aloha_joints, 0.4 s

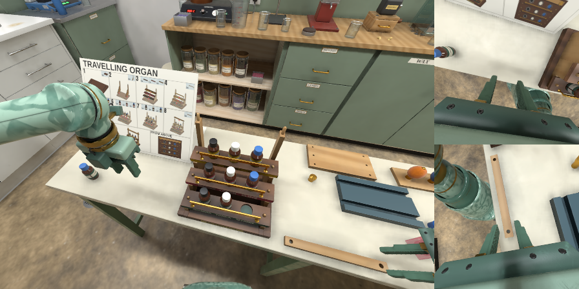R joints 51 117 -90 132 128 -38 -80, 219 -390 57, 12 46 -88, 97 -24 0, 33. L joints 90 58 -85 125 119 -109 88, 414 238 126, 0 -1 -100, -23 -97 1, 41. Torso joints 269. Base. Head 0 50. Camera 172 0 519, 64 0 -77, 0 -100 0
[1.573, 1.021, -1.475, 2.185, 2.071, -1.903, 1.542, 0.38, 0.888, 2.049, -1.568, 2.311, 2.227, -0.671, -1.394, 0.30, 0.269, 0.000, 0.000, 0.000, 0.000, 0.871]

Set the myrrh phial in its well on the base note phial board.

[1.508, 1.201, -1.408, 1.992, 2.057, -1.871, 1.153, 0.38, 0.887, 2.049, -1.566, 2.311, 2.225, -0.670, -1.392, 0.30, 0.269, 0.000, 0.000, 0.000, 0.000, 0.871]
